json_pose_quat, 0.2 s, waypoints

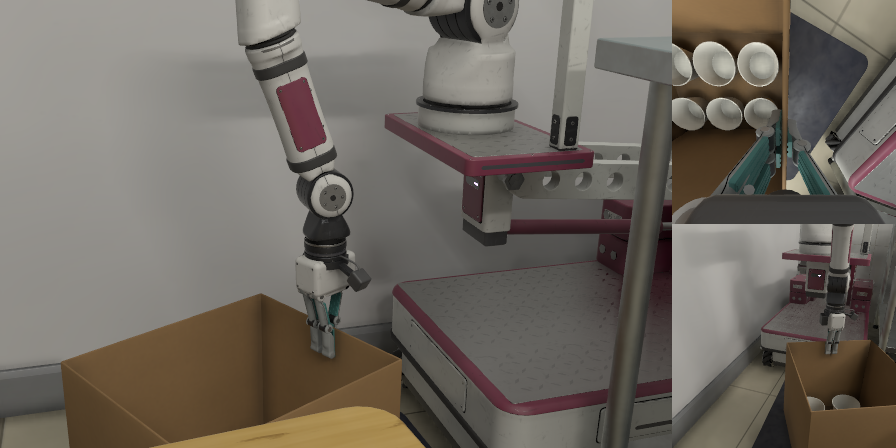R 648 133 324, -2 1 -100, -89 -45 1, 4. Camera 978 1239 909, -28 -90 -32, -96 29 1
{"arm": {"position": [0.648, 0.133, 0.324], "rotation": [0.002, 0.852, -0.523, -0.011], "gripper": 0.004}}

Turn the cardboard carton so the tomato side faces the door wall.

{"arm": {"position": [0.662, 0.107, 0.324], "rotation": [0.003, 0.890, -0.457, -0.011], "gripper": 0.000}}
